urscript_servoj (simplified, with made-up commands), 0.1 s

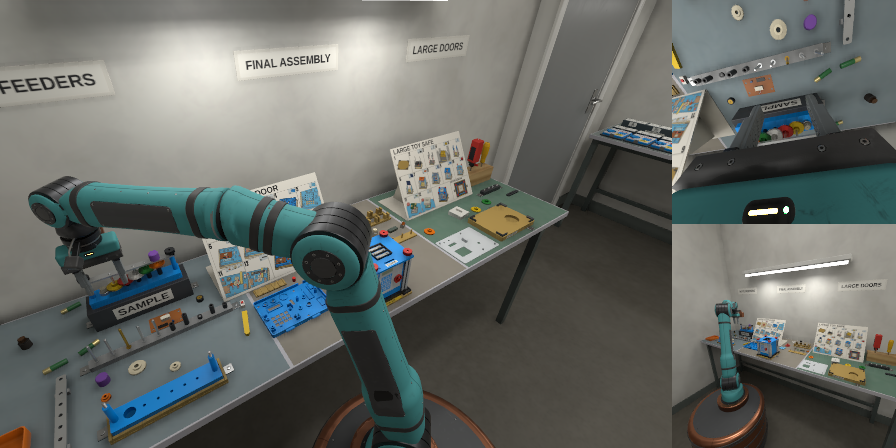R joints -30 13 81 0 86 43, 694 370 205, 0 -1 -100, 21 98 -1, 59. Base. Camera -91 412 771, 57 -60 -56, -72 -69 1
servoj([-0.5312, 0.2310, 1.4142, -0.0063, 1.4953, 0.7423])
rq_move(117)
set_base([0.000, 0.000, 0.0000])

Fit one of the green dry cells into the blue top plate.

servoj([-0.5619, 0.3043, 1.3546, 0.0007, 1.4778, 0.5630])
